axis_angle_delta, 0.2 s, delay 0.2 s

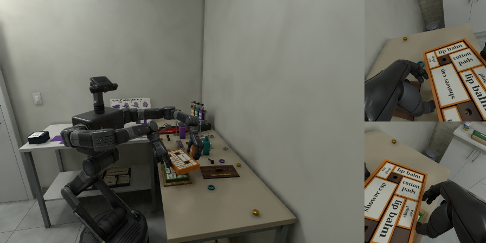R 515 -8 128, 19 24 -95, 70 -71 -4, 50, tips 14 15 124, 24 79 126, 6 79 125, -10 40 66, -22 39 60. L 611 118 129, -20 -24 -95, -87 50 5, 50, tips 14 -15 124, 24 -80 125, 6 -79 125, -10 -40 66, -21 -39 60. Base. Camera 1024 -889 719, -40 86 -32, 90 43 0

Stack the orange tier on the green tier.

right position: 0.4 0.5 0.2; rotation: 0.83 -0.51 0.24 1.0; gripper: 4.7; thumb: 1.1 0.2 0.0; index: 0.2 -0.1 -0.1; middle: 0.0 0.0 0.0; ring: 0.0 0.0 0.0; little: 0.0 0.0 0.0
left position: -0.5 -0.8 0.0; rotation: -0.60 0.35 -0.72 1.2; gripper: 5.0; thumb: 0.7 0.2 0.0; index: 0.4 0.3 0.0; middle: 0.0 0.0 0.0; ring: 0.0 0.0 -0.1; little: 0.0 0.0 0.0
base: -0.7 0.3 -0.4
